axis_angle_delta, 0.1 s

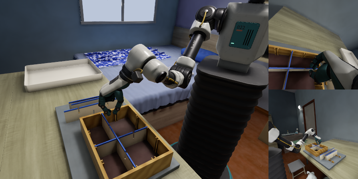R 594 -314 152, 2 7 -100, 60 -80 -4, 6, tips 16 38 122, 23 59 124, 6 58 124, -10 41 65, -21 39 58. Base. Camera 951 7 512, -74 -47 -48, -56 82 5

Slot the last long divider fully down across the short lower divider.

position: -1.5 -4.5 -0.1; rotation: -0.04 -0.12 -0.99 17.6; gripper: 1.6; thumb: -0.1 -0.6 0.2; index: 0.1 0.3 0.1; middle: 0.0 0.4 0.1; ring: 0.0 0.0 0.1; little: 0.0 -0.1 0.1
base: 0.0 0.0 0.0
